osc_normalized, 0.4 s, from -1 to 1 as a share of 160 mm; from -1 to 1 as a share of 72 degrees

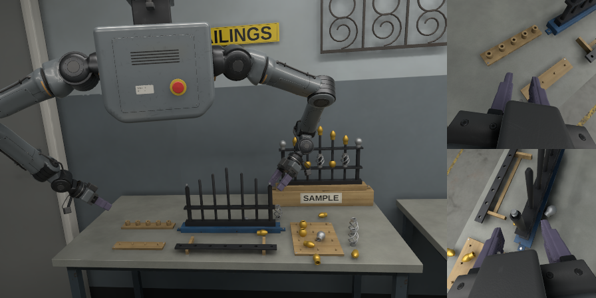R 247 -429 962, -19 68 -71, 97 26 -1, 63. L 277 289 938, 37 -61 -70, -86 -52 0, 29. Base. Camera -1088 -66 1468, 97 -11 -24, -12 -99 -6

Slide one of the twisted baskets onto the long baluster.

[0.126, -0.099, -0.148, -0.033, -0.004, -0.150, -0.33, 0.000, 0.000, 0.000, 0.000, 0.000, 0.000, 0.38, 0.000, 0.000, 0.000]
